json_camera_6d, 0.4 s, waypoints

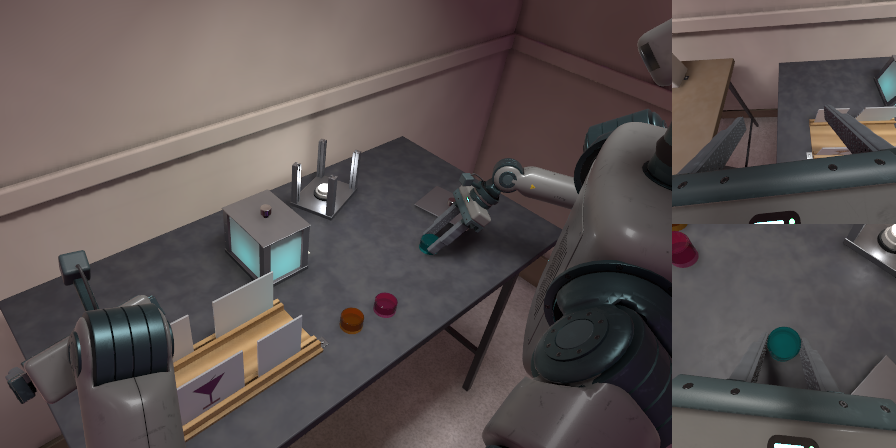R 251 45 1373, -63 63 47, -7 -64 77, 50. L -332 152 664, -56 17 81, 68 -45 57, 128. Camera 908, 8 -77 -63
{"right": {"position": [0.251, 0.045, 1.373], "rotation": [-0.778, -0.447, -0.442, -0.068, -0.638, 0.767], "gripper": 0.050}, "left": {"position": [-0.332, 0.152, 0.664], "rotation": [-0.462, -0.876, -0.137, 0.684, -0.450, 0.574], "gripper": 0.128}}

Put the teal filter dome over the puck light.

{"right": {"position": [0.250, 0.020, 1.358], "rotation": [-0.779, -0.452, -0.434, -0.059, -0.637, 0.769], "gripper": 0.040}, "left": {"position": [-0.332, 0.152, 0.664], "rotation": [-0.462, -0.877, -0.136, 0.684, -0.450, 0.574], "gripper": 0.128}}
